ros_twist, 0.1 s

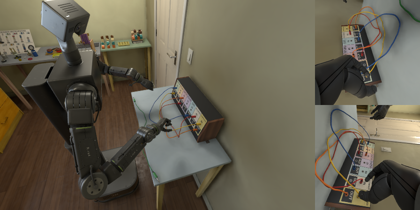R 471 -199 169, 82 -13 -56, 31 92 23, 13, tips 12 21 104, 13 58 105, 6 37 62, -8 34 55, -18 33 50. L 462 237 149, 56 35 -75, -49 87 4, 14, tips 13 -21 105, 13 -58 106, 6 -36 62, -8 -33 56, -18 -33 50. Base. Camera 238 -688 851, 21 70 -68, 96 -29 1

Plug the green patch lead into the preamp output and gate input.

right_twist: {linear: {x: -0.163, y: -0.172, z: -0.097}, angular: {x: -0.14, y: 0.17, z: -0.82}}
right_gripper: {position: 0.013}
right_thumb: {thumb_x: 0.000, thumb_y: 0.000, thumb_z: 0.000}
right_index: {index_x: 0.000, index_y: 0.000, index_z: 0.000}
right_middle: {middle_x: 0.000, middle_y: 0.000, middle_z: 0.000}
right_ring: {ring_x: 0.000, ring_y: 0.000, ring_z: 0.000}
right_little: {little_x: 0.000, little_y: 0.000, little_z: 0.000}
left_twist: {linear: {x: -0.160, y: 0.044, z: -0.076}, angular: {x: 0.14, y: -0.14, z: 0.90}}
left_gripper: {position: 0.014}
left_thumb: {thumb_x: 0.000, thumb_y: 0.000, thumb_z: 0.000}
left_index: {index_x: 0.000, index_y: 0.000, index_z: 0.000}
left_middle: {middle_x: 0.000, middle_y: 0.000, middle_z: 0.000}
left_ring: {ring_x: 0.000, ring_y: 0.000, ring_z: 0.000}
left_little: {little_x: 0.000, little_y: 0.000, little_z: 0.000}
cmd_vel: {linear: {x: 0.000, y: 0.000}, angular: {z: 0.00}}
